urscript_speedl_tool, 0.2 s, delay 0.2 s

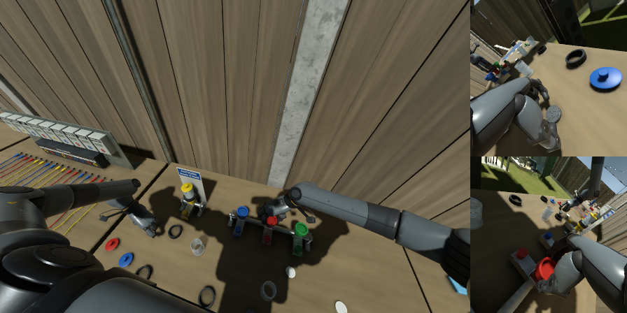R 159 676 313, 1 100 0, -100 1 0, 45, tips 16 17 123, 26 77 125, 6 79 125, -15 72 121. L -399 756 301, 1 100 -1, -89 2 46, 30, tips 18 -14 108, 27 -78 109, 6 -44 75, -13 -40 67. Base. Camera 776, 0 68 73, 100 0 0

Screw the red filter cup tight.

speedl(in_tool([0.001, 0.006, -0.002, -0.02, 0.01, 1.29]), a=5) # right
rq_move(175) # right
set_thumb([0.000, 0.000, 0.000]) # right
set_index([0.000, 0.000, 0.000]) # right
set_middle([0.000, 0.000, 0.000]) # right
set_ring([0.000, 0.000, 0.000]) # right
speedl(in_tool([0.000, 0.000, 0.000, 0.00, 0.00, 0.00]), a=5) # left
rq_move(176) # left
set_thumb([0.000, 0.000, 0.000]) # left
set_index([0.000, 0.000, 0.000]) # left
set_middle([0.000, 0.000, 0.000]) # left
set_ring([0.000, 0.000, 0.000]) # left
set_base([0.000, 0.000, 0.00])
